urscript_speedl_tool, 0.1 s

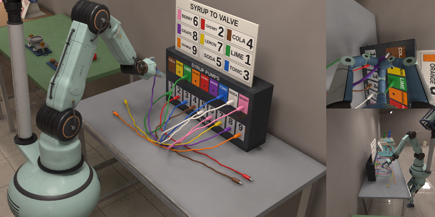R -38 879 1770, 37 48 79, 82 -57 -3, 8, tips 0 -15 133, 5 3 125, -11 10 133. Base. Camera 1101, 0 52 85, 100 0 0

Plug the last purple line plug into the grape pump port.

speedl(in_tool([-0.081, 0.174, -0.092, -0.38, -0.49, 0.13]), a=5)
rq_move(255)
set_thumb([0.000, 0.000, 0.000])
set_index([0.000, 0.000, 0.000])
set_middle([-0.008, -0.012, -0.013])
set_base([0.000, 0.000, 0.00])
